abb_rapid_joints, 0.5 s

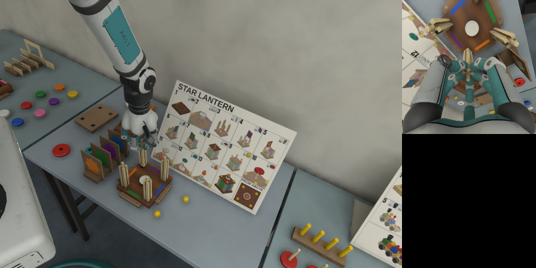R joints -22 31 123 1 26 -93, 457 165 133, 0 1 -100, -41 91 1, 11, tips 0 -16 143, 13 -3 142, 5 11 142, -6 11 141, -13 -3 142. Torso joints 784. Base. Camera 214 -346 755, 50 51 -70, 80 -59 13
MoveAbsJ [-22.2,31.4,122.9,1.1,25.6,-93.1], vmax, fine, tool0;
g_MoveTo 10.8;
Set_thumb [0.0,-16.1,142.9];
Set_index [13.3,-2.9,142.3];
Set_middle [5.4,10.7,141.6];
Set_ring [-5.6,10.7,141.3];
Set_little [-13.3,-3.2,142.2];
Set_torso [784.1];
Set_base [0.0,0.0,0.0];

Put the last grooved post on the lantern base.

MoveAbsJ [-21.2,32.7,122.7,5.1,24.5,-98.5], vmax, fine, tool0;
g_MoveTo 23.2;
Set_thumb [0.0,13.7,118.6];
Set_index [-25.7,6.1,101.3];
Set_middle [-7.5,-21.3,110.6];
Set_ring [6.3,-21.3,112.3];
Set_little [26.7,4.9,101.2];
